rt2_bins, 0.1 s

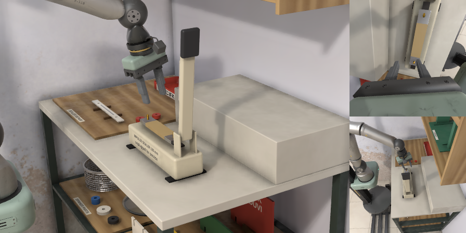R 476 -110 156, 20 -3 -98, -95 -25 -18, 47. Base. Camera -122 -1436 645, 41 84 -36, 89 -46 -4

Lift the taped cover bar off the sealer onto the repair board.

0 125 116 125 131 138 116 146 128 128 128
